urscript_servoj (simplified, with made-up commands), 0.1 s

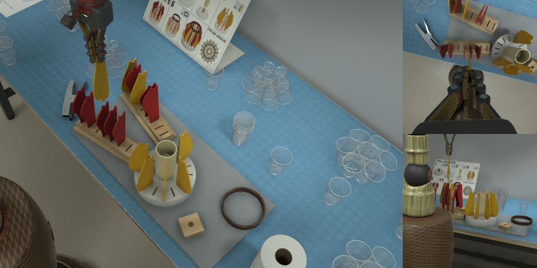R joints -27 -3 19 92 0 72 -8, 472 231 1285, 0 1 -100, 58 -82 0, 3. Torso joints 291. Base. Camera 293 -598 2096, 32 49 -81, 90 -44 9
servoj([-0.4769, -0.0564, 0.3273, 1.6096, 0.0059, 1.2552, -0.1405])
rq_move(249)
set_torso([0.291])
set_base([0.000, 0.000, 0.0000])

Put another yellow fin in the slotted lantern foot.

servoj([-0.3520, -0.0195, 0.3066, 1.5570, 0.0006, 1.3018, -0.4990])
rq_move(255)
set_base([0.000, 0.000, 0.0001])
